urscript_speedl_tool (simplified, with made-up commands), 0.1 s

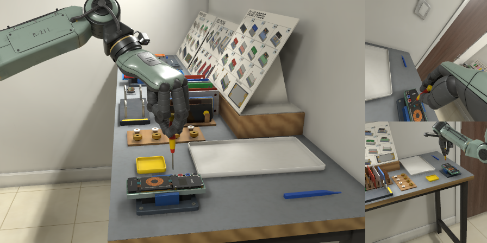R -25 275 704, 12 99 -7, 78 -14 -61, 1, tips 21 45 148, 31 66 150, 8 63 149, -14 51 70. Base. Camera 425, 0 35 94, 100 0 0

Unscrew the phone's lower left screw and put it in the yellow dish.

speedl(in_tool([0.013, 0.001, 0.004, -0.01, -0.21, 1.53]), a=5)
rq_move(255)
set_thumb([0.000, 0.000, 0.000])
set_index([0.000, 0.000, 0.000])
set_middle([0.000, 0.000, 0.000])
set_ring([0.000, 0.000, 0.000])
set_base([0.000, 0.000, 0.00])
